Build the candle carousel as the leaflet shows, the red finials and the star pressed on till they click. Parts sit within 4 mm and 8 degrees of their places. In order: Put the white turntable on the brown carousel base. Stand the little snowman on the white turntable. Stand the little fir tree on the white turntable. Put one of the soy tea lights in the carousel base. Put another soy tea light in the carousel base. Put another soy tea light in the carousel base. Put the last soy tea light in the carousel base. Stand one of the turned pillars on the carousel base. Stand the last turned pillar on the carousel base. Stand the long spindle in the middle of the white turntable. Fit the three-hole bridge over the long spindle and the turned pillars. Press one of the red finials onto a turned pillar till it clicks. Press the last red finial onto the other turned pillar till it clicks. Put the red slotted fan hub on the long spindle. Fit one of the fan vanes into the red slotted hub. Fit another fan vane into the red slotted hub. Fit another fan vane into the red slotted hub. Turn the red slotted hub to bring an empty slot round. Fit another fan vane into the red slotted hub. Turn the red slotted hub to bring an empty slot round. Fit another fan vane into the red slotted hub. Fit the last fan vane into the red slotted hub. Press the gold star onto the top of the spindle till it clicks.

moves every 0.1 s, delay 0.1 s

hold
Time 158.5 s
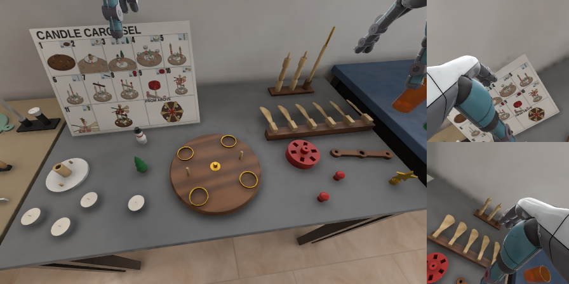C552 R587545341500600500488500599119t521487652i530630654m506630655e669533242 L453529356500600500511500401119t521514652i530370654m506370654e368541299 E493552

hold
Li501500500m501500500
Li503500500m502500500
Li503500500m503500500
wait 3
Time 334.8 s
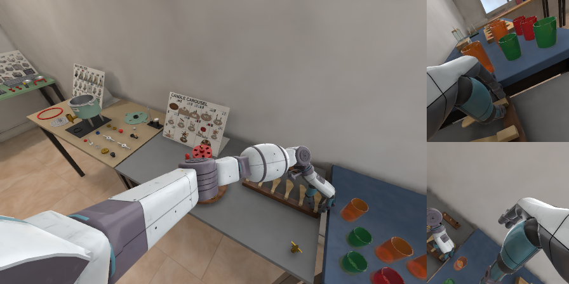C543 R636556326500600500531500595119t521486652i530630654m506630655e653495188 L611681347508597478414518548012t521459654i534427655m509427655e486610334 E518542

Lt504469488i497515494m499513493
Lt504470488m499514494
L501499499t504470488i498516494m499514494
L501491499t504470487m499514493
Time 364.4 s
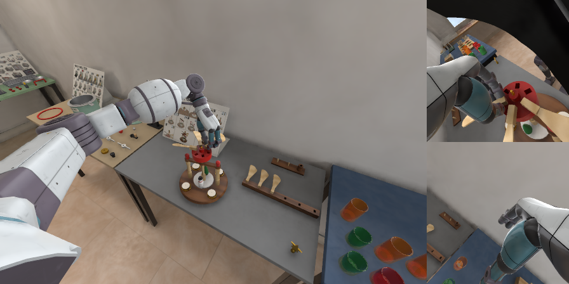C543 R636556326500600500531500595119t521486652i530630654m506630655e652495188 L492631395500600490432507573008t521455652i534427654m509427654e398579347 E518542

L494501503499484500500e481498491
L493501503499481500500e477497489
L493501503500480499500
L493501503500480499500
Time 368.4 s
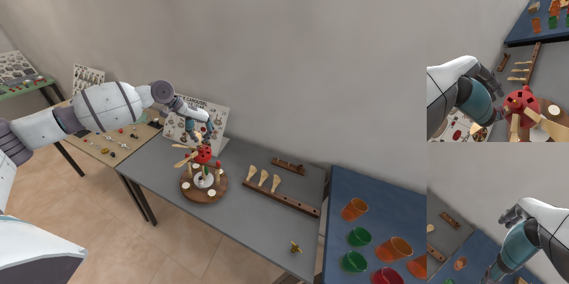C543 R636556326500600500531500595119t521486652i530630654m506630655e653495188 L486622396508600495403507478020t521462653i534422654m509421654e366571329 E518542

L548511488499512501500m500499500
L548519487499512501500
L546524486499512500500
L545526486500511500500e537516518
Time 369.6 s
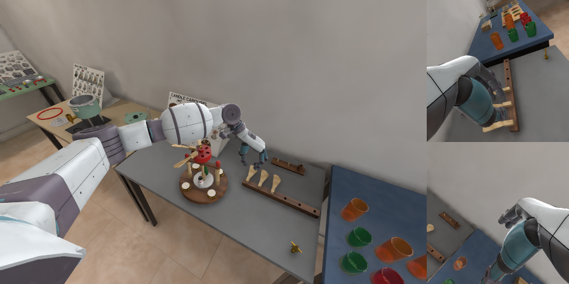C543 R636556325500600500531500595119t521486652i530630654m506630655e652495187 L539647380501599489403504525022t521463653i534421654m509420654e416590349 E518542

L544529487500510501500
L543529488500510501500e550511500
L541530488500510500500e549510499
L533528489501508500500e542510496
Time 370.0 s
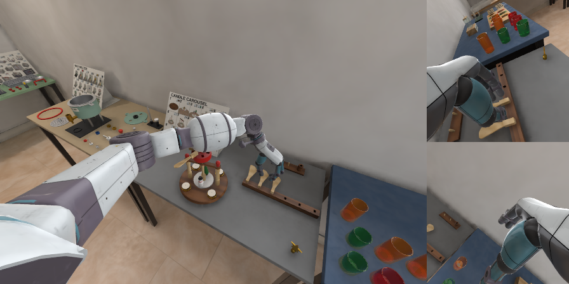C543 R636556325500600500531500595119t521486652i530630654m506630655e652495188 L558660374498599488408503540022t521463653i534421654m509420654e438597350 E518542

L521523493501505500500e528509495
L510514497501503500500
hold
L500503500
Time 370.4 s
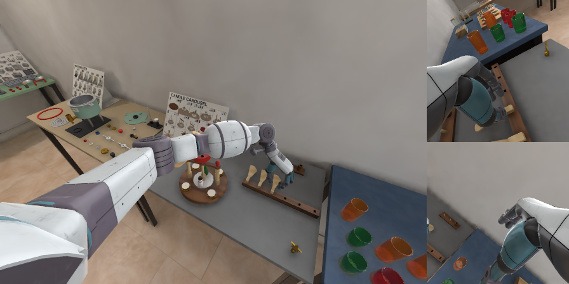C543 R636556325500600500531500595119t521486652i530630654m506630655e652495188 L570671371496599489413503550022t521463653i534421654m509420654e451600348 E518542

hold
L500500500
Le498497502
Le498486507
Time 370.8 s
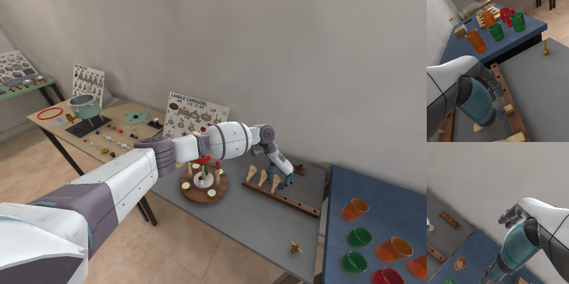C543 R636556325500600500531500595119t521486652i530630654m506630655e653495188 L570671371497599489413502550022t521463653i534421654m509420654e452600348 E518542

L500499500e499477512
Le500473513
L500501499e502473512
Le503473511
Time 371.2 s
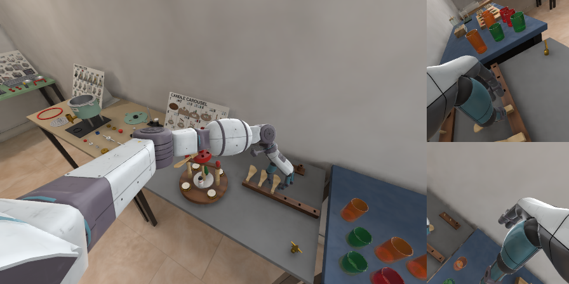C543 R636556325500600500531500595119t521486652i530630654m506630655e653495188 L570671370496599489413502550022t521463653i534421654m509420654e451592352 E518542

Le504473510
Le506474509
Le506476507
hold
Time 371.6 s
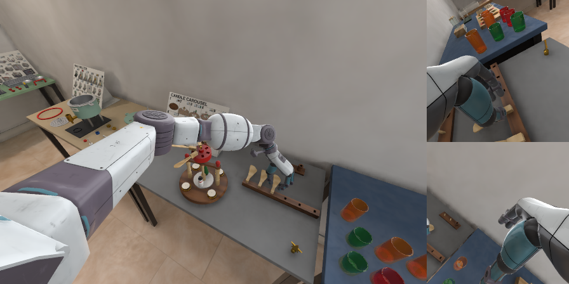C543 R636556325500600500531500595119t521486652i530630654m506630655e652495188 L570671370496599489413502550022t521463653i534421654m509420654e453581356 E518542

hold
hold
hold
L500504501e502500500
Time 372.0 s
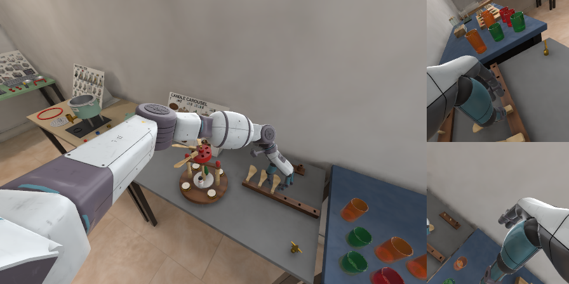C543 R636556325500600500531500595119t521486652i530630654m506630655e653495188 L570672370496599489413502550022t521463653i534421654m509420654e454578357 E518542

L500511501500499500500e503504499
L500518501e505510497
L500521501e505513496
L500519500e505511496
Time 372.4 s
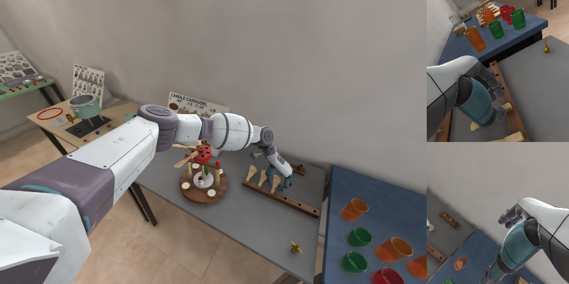C543 R636556325500600500531500595119t521486652i530630654m506630655e653495188 L570675371496599489413502549022t521463653i534421654m509420654e455579357 E518542

L500514499
L501506501
hold
hold
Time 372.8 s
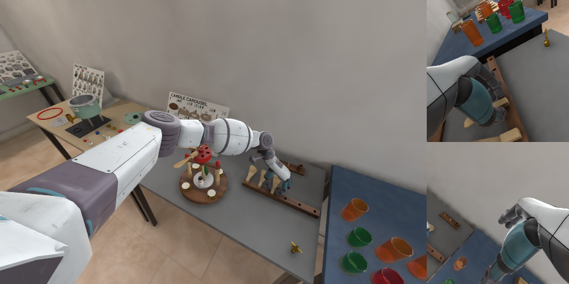C543 R636556325500600500531500595119t521486652i530630654m506630655e652495187 L570681371497599489413502549022t521463653i534421654m509420654e457583355 E518542

L499500500t500499500m500501500
Lt500496500i500504500m500504500
hold
Lm500504500
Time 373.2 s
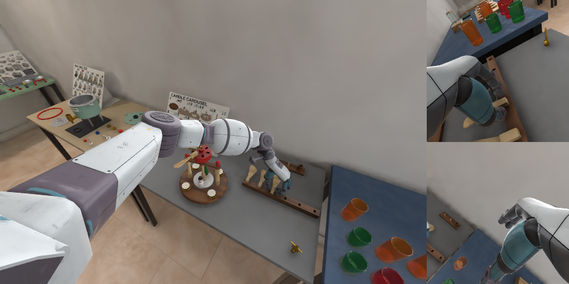C543 R636556325500600500531500595119t521486652i530630654m506630655e653495188 L570682371497599489413502549020t521462653i534421654m509421654e457583355 E518542

Lt500497500i500504500m500504500
Lt500497500m500504500
Lt500497500i500504500m500504500
Lt500496499i499501499m500502499
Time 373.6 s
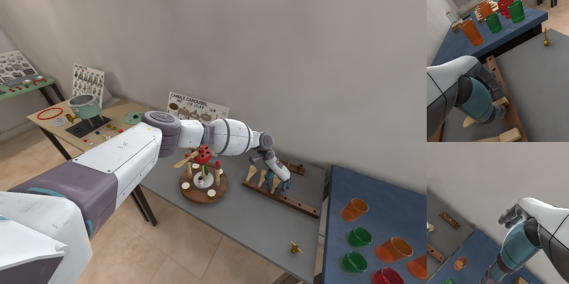C543 R636556325500600500531500595119t521486652i530630654m506630655e653495188 L570682371497599489413502549012t521459653i534426654m509426654e457583355 E518542

Lt502483494i498507497m499507496
Lt503471489i498512495m499512494
L500499500t504469487i498514495m499514493
L501492500i498515495
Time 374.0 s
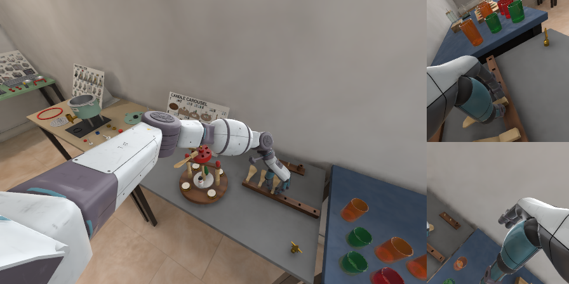C543 R636556325500600500531500595119t521486652i530630654m506630655e653495187 L570682371497599489413502549009t522456652i533427654m509427654e457583355 E518542

L501485500
L500480500t503471488m498515493
L500482500i497515494
L500489500
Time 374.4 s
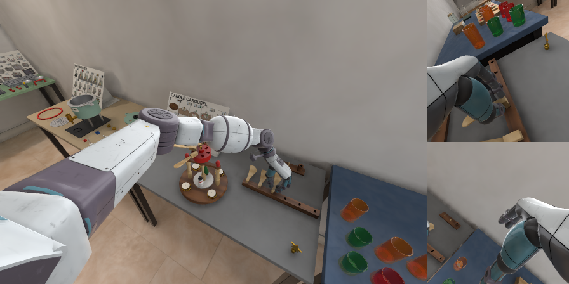C543 R636556325500600500531500595119t521486652i530630654m506630655e652495187 L570676371497599489413502549008t522456652i534428654m509427654e455580356 E518542

hold
hold
hold
L495493502500501500500e496493502
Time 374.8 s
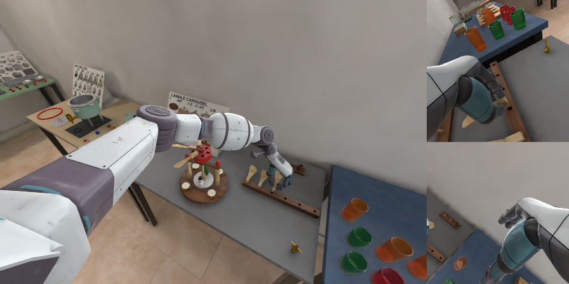C543 R636556325500600500531500595119t521486652i530630654m506630655e653495188 L570674371497599489413502549008t521456652i533427654m508428654e454579357 E518542

L488485503e489488504
L477475507500503499500e477483506
L466470510499504499500e468483506
L459467513499505499500e463482505
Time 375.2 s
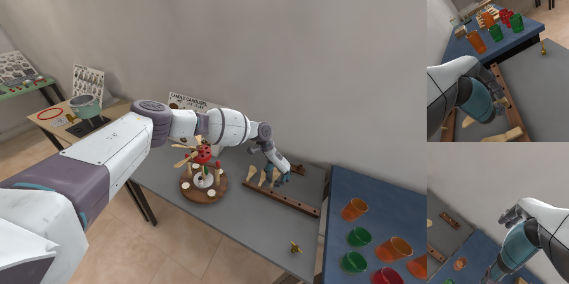C543 R636556326500600500531500595119t521486652i530630654m506630655e652495188 L565668372497599490414503551008t521456652i533427654m508428654e449574358 E518542

L457465514500505499500e462481503
L456466513500506500500e464481501
L455467513499506500500e465482499
L456468513499506500500e467483498
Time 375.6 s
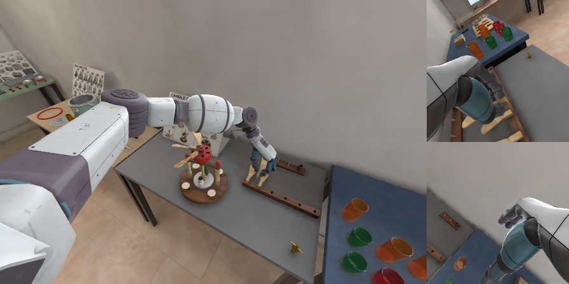C543 R636556325500600500531500595119t521487652i530630654m506630655e653495187 L550655377498600490417504556008t521456652i533428654m508428654e433566360 E518542

L456467514499506500500e468483497
L455468513499506500500e469484496
L455468514499505500500e470484495
L455467514499505500500e472484495
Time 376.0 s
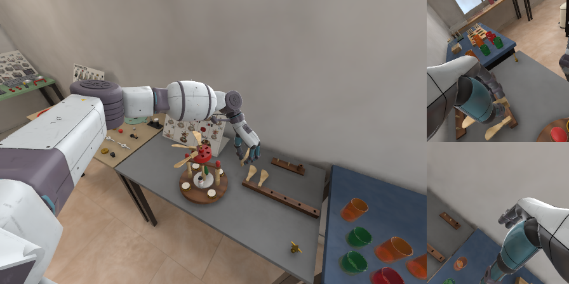C543 R636556325500600500531500595119t521487652i530630654m506630655e653495188 L529640383498600490423505564008t521456652i533428654m508428654e418559359 E518542

L454469514499506500500e474485494
L454471514499506500500e475486493
L454473515499506500500e477487493
L455479514499506501500e479491493
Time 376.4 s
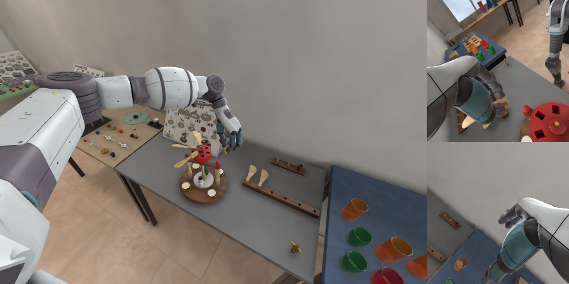C543 R636556326500600500531500595119t521486652i530630654m506630655e653495188 L510627390499599490428506569008t521456652i533428654m508428654e406553356 E518542

L459488512499506501500e483495494
L472498509e490499496
L485505506e496501498
L495506502500501501500
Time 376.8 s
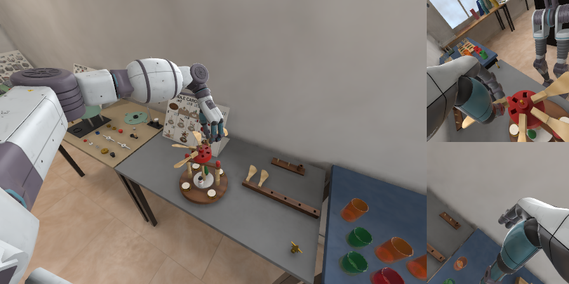C543 R636556325500600500531500595119t521486652i530630654m506630655e653495187 L494621394499599490433507574008t521456652i533428654m508428654e398550353 E518542

Lt502471488m500514494
hold
hold
L499504499
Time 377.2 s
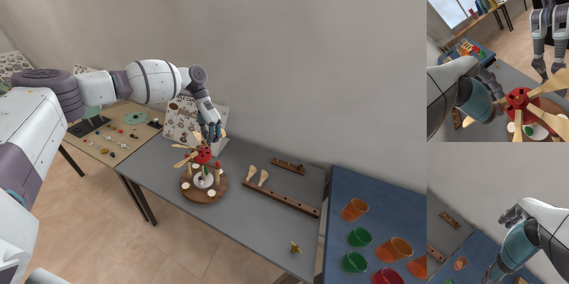C543 R636556325500600500531500595119t521486652i530630654m506630655e652495187 L492622395498599490434506575008t521456652i533428654m509428654e398551353 E518542

L499508498501499500500
L499510499
L500510500
L500509500
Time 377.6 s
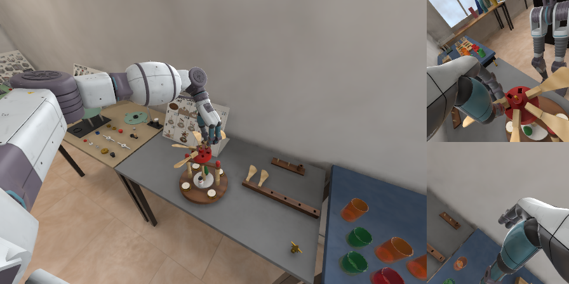C543 R636556325500600500531500595119t521486652i530630654m506630655e653495187 L492625394498600490433506574008t521456652i533428654m510427654e397552352 E518542

L500509500
L500508500
L500508500
hold
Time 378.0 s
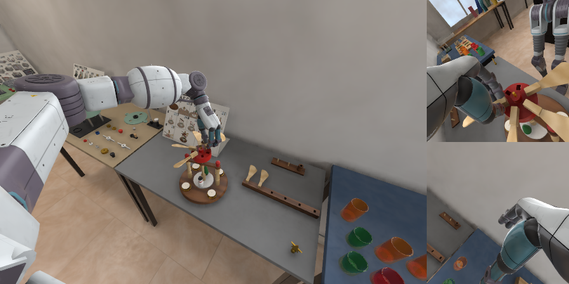C543 R636556325500600500531500595119t521486652i530630654m506630655e652495187 L492629394498600490433506574008t521456652i533428654m510427654e397554352 E518542

hold
hold
hold
L499501500500497500500
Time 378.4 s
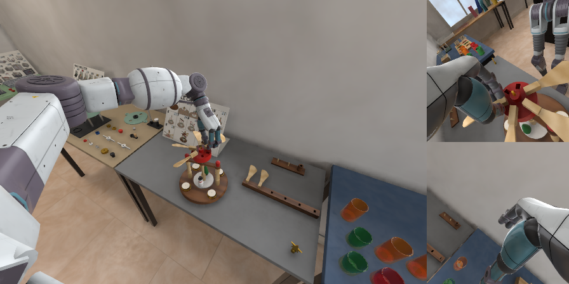C543 R636556325500600500531500595119t521486652i530630654m506630655e653495187 L492630394498600491433506574008t521456652i533428654m510427654e398554352 E518542

L498500502500494500500
L496500503500488499500e487497494
L495500504500484499500e482496492
L493500504500481500500e479497490
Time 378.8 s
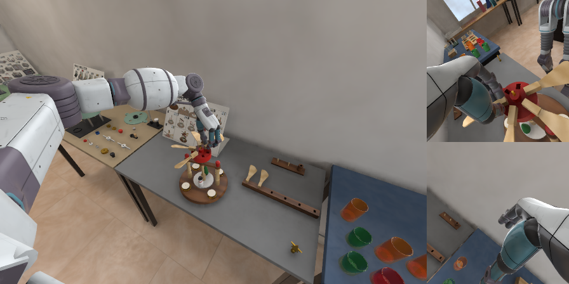C543 R636556325500600500531500595119t521486652i530630654m506630655e652495187 L492630395499600490427506568008t521456652i533428654m510427654e395554351 E518542

L493501503500480500500e477499488
L493499504500480500500e476498487
L493500503500480499500e477497487
L492501502500480499500m498515492
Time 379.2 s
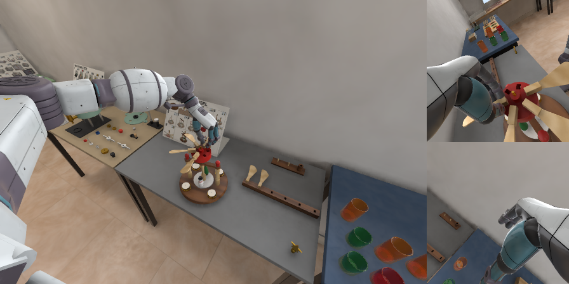C543 R636556325500600500531500595119t521486652i530630654m506630655e653495187 L489630397501599490409505541008t521456652i533428654m510427654e386553347 E518542

L492499502501480500500
L492500501500480500500
L493499501500480499500
L493500500501480499500
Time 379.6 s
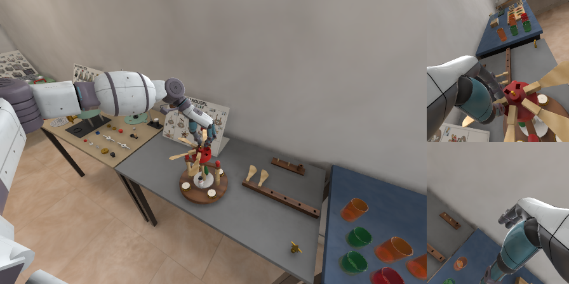C543 R636556326500600500531500595119t521486652i530630654m506630655e653495188 L486630398504599490401505513008t521456652i533428654m509428654e377552341 E518542

L492500499501480500500e480491486
L492500499500480500500e482489486
L493500499500480500500e483490486
L493499498501481500500e484491486
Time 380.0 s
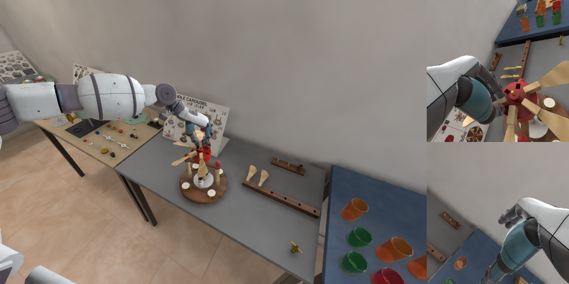C543 R636556325500600500531500595119t521486652i530630654m506630655e653495188 L483630398506599492401505484008t521456652i533428654m509428654e369548335 E518542

L492501497500481500500e485491487
L493500497500480500500
L494500497500480500500
L494500495501480500500
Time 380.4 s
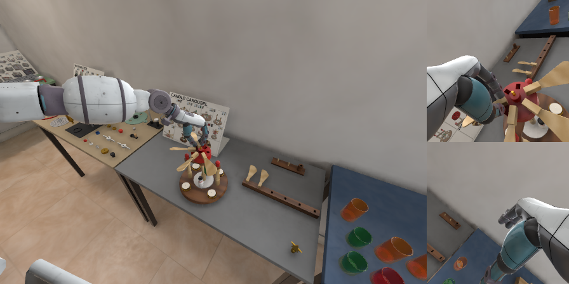C543 R636556325500600500531500595119t521486652i530630654m506630655e653495188 L480630397508599494410505456008t521456652i533428654m509428654e363544330 E518542

L494500495501480500500
L494500495500480500500
L494500495500480500500
L495500494500480500500
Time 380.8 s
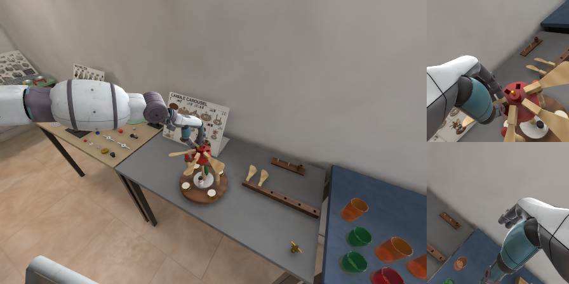C543 R636556325500600500531500595119t521486652i530630654m506630655e653495188 L477630395510599496427505432008t521456652i533428654m509428654e358543326 E518542

L496500494500480501500
L496500494500480501500e498502498
L497500494500480500500
L497500494500481500500
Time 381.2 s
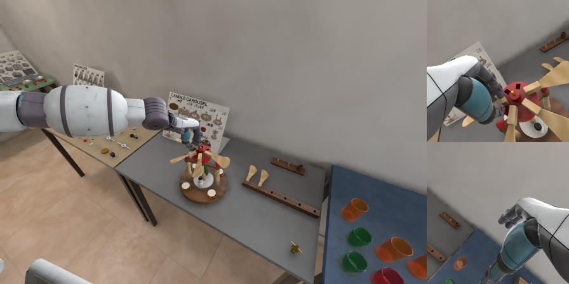C543 R636556325500600500531500595119t521486652i530630654m506630655e653495187 L475630392510599499449504414008t521456652i533428654m509428654e356545323 E518542

L498501493500482501500
L499500495500486501500
L499500497500491501500
L500500498500495500500
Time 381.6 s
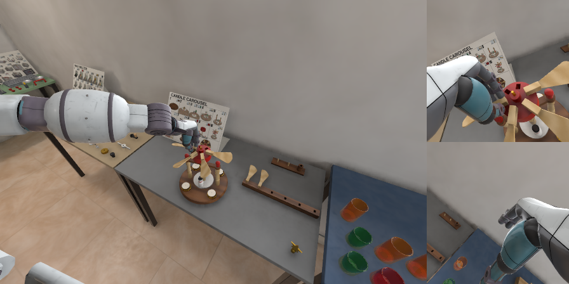C543 R636556325500600500531500595119t521486652i530630654m506630655e653495188 L474630390510600501469504405008t521456652i533428654m509428654e356546324 E518542

L500500499
hold
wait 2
Lt502478492i499511496m499511495
Lt501492498i500504499m500504499
